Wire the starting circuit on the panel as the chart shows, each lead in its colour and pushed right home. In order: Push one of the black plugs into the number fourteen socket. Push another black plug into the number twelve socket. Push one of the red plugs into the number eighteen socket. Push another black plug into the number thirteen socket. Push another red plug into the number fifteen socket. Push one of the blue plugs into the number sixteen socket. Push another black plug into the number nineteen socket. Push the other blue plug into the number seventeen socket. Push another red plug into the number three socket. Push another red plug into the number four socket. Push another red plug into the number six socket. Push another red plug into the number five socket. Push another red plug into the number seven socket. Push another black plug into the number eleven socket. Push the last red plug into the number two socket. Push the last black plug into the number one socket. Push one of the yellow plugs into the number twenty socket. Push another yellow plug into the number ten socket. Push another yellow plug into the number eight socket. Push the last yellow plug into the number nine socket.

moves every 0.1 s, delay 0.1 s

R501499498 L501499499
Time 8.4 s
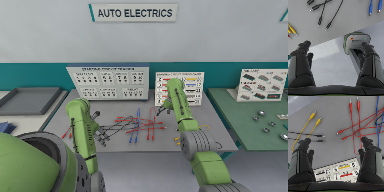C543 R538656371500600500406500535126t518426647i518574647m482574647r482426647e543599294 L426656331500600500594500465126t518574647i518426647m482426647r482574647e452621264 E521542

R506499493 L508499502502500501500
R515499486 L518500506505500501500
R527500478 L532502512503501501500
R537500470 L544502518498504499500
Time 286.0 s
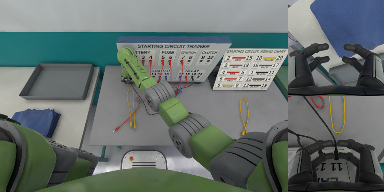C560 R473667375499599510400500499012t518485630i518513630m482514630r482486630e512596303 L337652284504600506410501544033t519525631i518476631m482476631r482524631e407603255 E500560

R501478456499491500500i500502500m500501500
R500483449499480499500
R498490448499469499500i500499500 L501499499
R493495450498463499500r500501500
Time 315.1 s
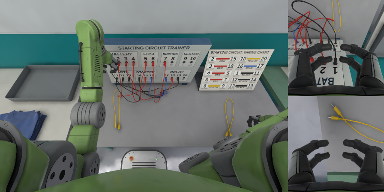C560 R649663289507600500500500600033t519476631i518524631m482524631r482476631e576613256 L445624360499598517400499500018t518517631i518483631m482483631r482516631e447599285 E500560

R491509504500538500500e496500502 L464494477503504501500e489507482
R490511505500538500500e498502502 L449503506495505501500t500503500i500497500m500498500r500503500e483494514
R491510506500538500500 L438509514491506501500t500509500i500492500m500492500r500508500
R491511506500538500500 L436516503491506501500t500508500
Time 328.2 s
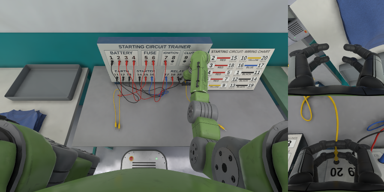C560 R571670375500600510400500499000t518494629i518504628m482510631r482490631e557612293 L336651283503600507410500544033t518525631i518476631m482476631r482524631e407601256 E500560

R501499502
R501498505500500500500
R501497508
R500498510
R500498512
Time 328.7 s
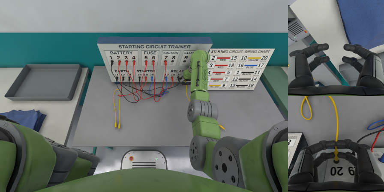C560 R571670376500600509400500498000t518494629i518504628m482510631r482490631e557611295 L336651283503600507410500544033t518525631i518476631m482476631r482524631e407601256 E500560

R500498512
R501499510
hold
hold
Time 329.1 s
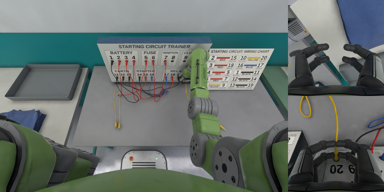C560 R570670378500600509400500498000t518494629i518504628m482510631r482490631e557610297 L336651284503600507410500544033t518525631i518476631m482476631r482524631e407601257 E500560

hold
R501499504t501514489i500478483m500471477r500529478
R501499501t501507494i500487490m500480485r500520486
R501499500t500497499i500502499m500496495r500504495
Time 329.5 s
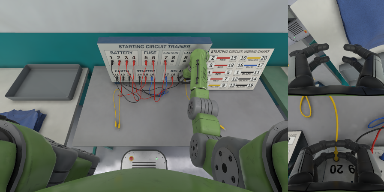C560 R571670378500600509400500499000t518494629i518504628m482510632r482490631e557610297 L336651284503600507410500544033t518525631i518476631m482476631r482524631e407601257 E500560

R500498498t500490502i500511502m500506499r500495499
R500491491t500490503i500514503m500507500r500494500
R500484481t500491503i500512503r500493501
R501479467500503500500t500497501i500505502r500496501
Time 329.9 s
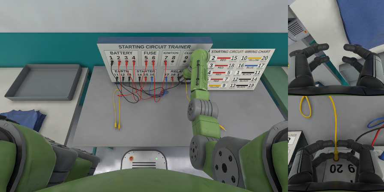C560 R570669376500600510400500499010t519486630i518512630m482514630r482487630e556611293 L336651283503600506410500544033t518525631i518476631m482476631r482524631e407601255 E500560

R502479455500508500500t500500499i500501500m500501500r500499500
R505483446499520500500i500499500m500499500e495508456
R510489442499531501500t500501500m500499500r500501500e495509457
R520495447498537501500e498504461 Le500500501
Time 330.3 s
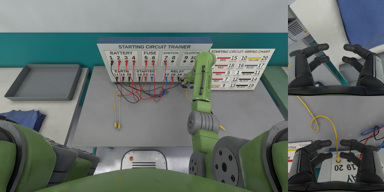C560 R571661360502599511401500512018t519483630i518517631m482517631r482483631e555614279 L336651283503600507410500544033t518525631i518476631m482476631r482524631e407601255 E500560

R530499456498538501500t500497500i500503500m500503500r500497500
R537500466498539501500t500492500i500508500m500509500r500492500
R540501471499539501500m500508500
R540501475499539500500
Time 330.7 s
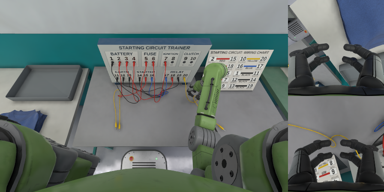C560 R582661342505600508420499560023t519480630i518519631m482519631r482481631e555616266 L336653283503600507410500544033t518525631i518476631m482476631r482524631e407603256 E500560

R540502476499539500500
R539501478499538500500
R539501478500538500500
R539501478500538500500
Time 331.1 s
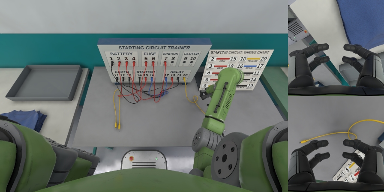C560 R598662332508600503464500593033t519475631i518524631m482524631r482476631e558614264 L336653283503600507410500544033t518525631i518476631m482476631r482524631e407602256 E500560

R541501478500538500500
R542501478500538500500
R542502477500539500500
R544502475500539500500
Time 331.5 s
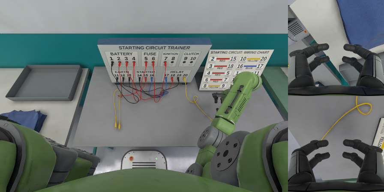C560 R614662324507600499517500598033t519476631i518524631m482524631r482476631e563611264 L336653283503600507410500544033t518525631i518476631m482476631r482524631e407602256 E500560

R547501474500538500500e523496504
R548501473500535500500
R545502475500530500500
R537501479500521499500
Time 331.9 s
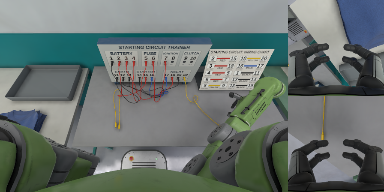C560 R633662314505600496566500576033t519476631i518524631m482524631r482476631e573608266 L336652283503600507410500544033t518525631i518476631m482476631r482524631e407602256 E500560

R528500484500511499500
R515500491500504499500
R505499497
hold
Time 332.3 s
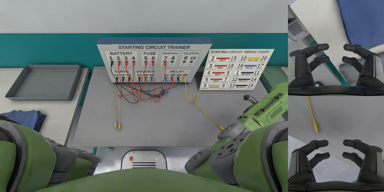C560 R645663307504600495580500560033t519476631i518524631m482524631r482476631e580606266 L336652283503600507410500544033t518525631i518476631m482476631r482524631e406602256 E500560

hold
hold
hold
B500503500
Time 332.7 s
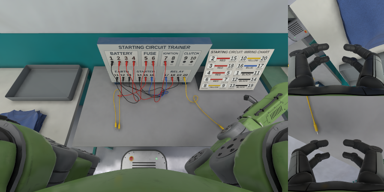C560 R645663307504600495580500560033t519476631i518524631m482524631r482476631e580606266 L336652283503600507410500544033t518525631i518476631m482476631r482524631e407602256 E500560

B500514500
B500530500
B500543500
B499548500
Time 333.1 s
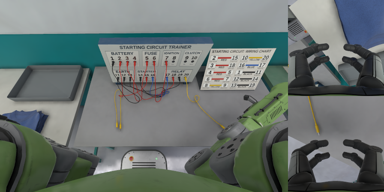C560 R643664307503600495580501561033t519476631i518524631m482524631r482476631e576606266 L335650283502600507410499544033t518525631i518476631m482476631r482524631e403602256 E500560

B499546500
B499537500
B500522500
hold
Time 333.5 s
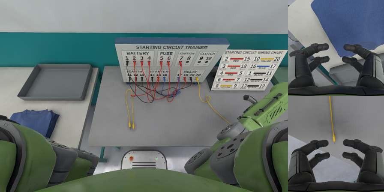C560 R646661307505600495580499561033t519476631i518524631m482524631r482476631e583606266 L338653283504600507410501544033t518525631i518476631m482476631r482524631e410602256 E500560

hold
hold
hold
hold
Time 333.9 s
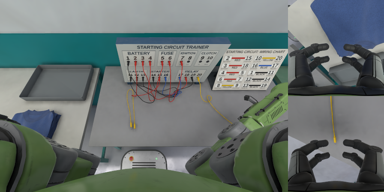C560 R645664307504600495580500561033t519476631i518524631m482524631r482476631e579606266 L336651283502600507410499544033t518525631i518476631m482476631r482524631e405602255 E500560

hold
hold
hold
R503502499
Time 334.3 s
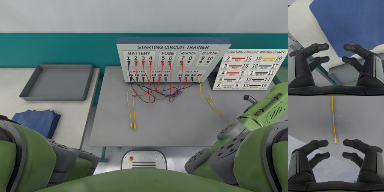C560 R645662307505600495580500561033t519476631i518524631m482524631r482476631e581606266 L337652283504600507410500544033t518525631i518476631m482476631r482524631e408602256 E500560

hold
R501502499
R500511497500499500500
R500522496
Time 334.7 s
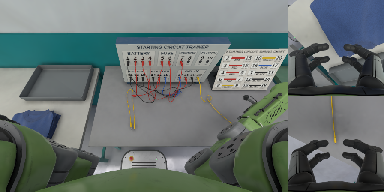C560 R644663307504600495580500561033t519476631i518524631m482524631r482476631e579606266 L336652283503600507410500544033t518525631i518476631m482476631r482524631e406602256 E500560

R501533495500498500500
R503536495500498500500
R503531495
R502521496
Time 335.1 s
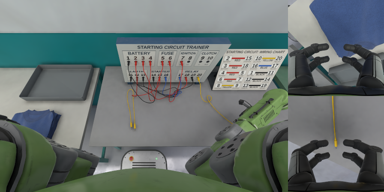C560 R646675306504600494578501562033t519476631i518524631m482524631r482476631e580611266 L336652283503600507410500544033t518525631i518476631m482476631r482524631e407602256 E500560

R500511497
hold
hold
hold
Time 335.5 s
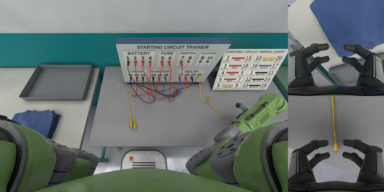C560 R646681305504600494578501563033t519476631i518524631m482524631r482476631e580613265 L336652283503600507410500544033t518525631i518476631m482476631r482524631e406602256 E500560

hold
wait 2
R500499500
hold
hold
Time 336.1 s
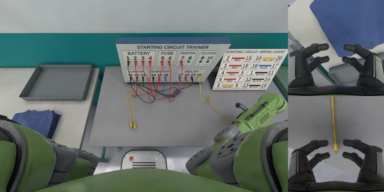C560 R646681305504600494578500563033t519476631i518524631m482524631r482476631e580613265 L336652283503600507410500544033t518525631i518476631m482476631r482524631e406602256 E500560

R500500499
hold
R500503499505499504500t500502500i500498500m500498500r500502500
R500507498513499510500t500506498i500493497m500493497r500507497
R500511497519499515500t500503500i500497500m500498500r500502500
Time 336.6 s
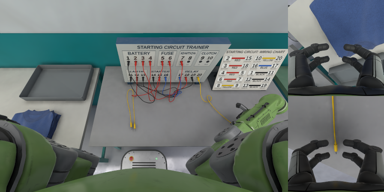C560 R645682305501600499577500563031t519477631i518524631m482523631r482477631e580613265 L336652283503600507410500544033t518525631i518476631m482476631r482524631e407602255 E500560

R500512498521499517500t500503499i500495498m500495498r500505498
R500511498517499514500t500507497i500488495m500488495r500512495
R501509499509500507500t500499500i500499500m500499500r500501500
R500508499t500503499i500493498m500494498r500506498
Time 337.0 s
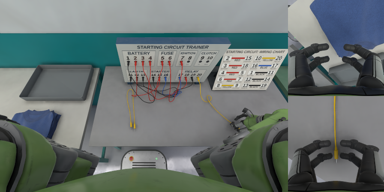C560 R645686306480595523577501564015t519483628i518514627m482514627r482486627e587613262 L336652283503600507410500544033t518525631i518476631m482476631r482524631e406602256 E500560

R499505500t500498503i500502504m500502504r500498504
R499502499t500503502i500498503m500498503r500502503
R500500499t500504502i500498503m500498503r500502503
Rt500506500i500496500m500496500r500504500
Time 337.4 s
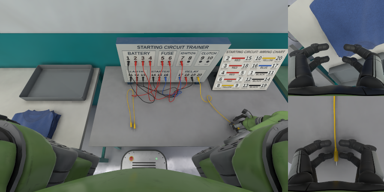C560 R645688306480595524577500564015t519483631i518514631m482514631r482486630e588613261 L336652283503600507410500544033t518525631i518476631m482476631r482524631e407602256 E500560

Rt500505500i500495500m500495500r500505500
Rt500505500i500495500m500495500r500505500
R500500499t500504500i500495500m500495500r500505500
Rt500504500i500495500m500500499r500500499
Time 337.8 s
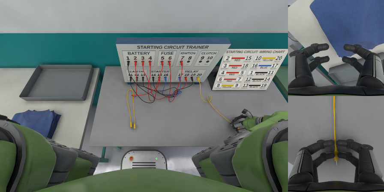C560 R645688306480595524577500564003t519490631i518509631m482511632r482489631e588613261 L336652283503600507410500544033t518525631i518476631m482476631r482524631e406602256 E500560

Rt500504500r500500499
Rt500504500
R500500499501500500500t500504497i500492495m500490495r500509496
Rt500506494i500487491m500485492r500514493
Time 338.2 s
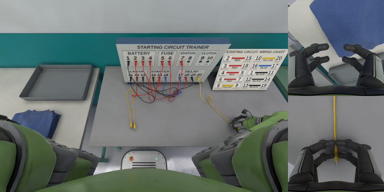C560 R645688306480595524577500564000t519494632i518506632m482511631r482489630e588613261 L336652283503600507410500544033t518525631i518476631m482476631r482524631e406602256 E500560

Ri500489492m500486493r500513494
Ri500489492m500486492r500513493
Rm500485490r500513493
Rt500507495i500488492m500488493
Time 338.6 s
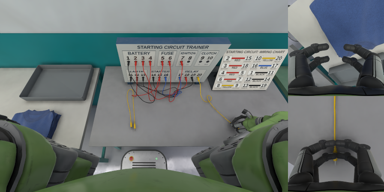C560 R645688306480595524577500564000t519493630i518504630m482506629r482495628e588614261 L336652283503600507410500544033t518525631i518476631m482476631r482524631e407602256 E500560

Rt500508495i500487492m500488493r500510495
Ri500486491m500487493r500511494
hold
Rt500503497i500494495m500494496r500505497
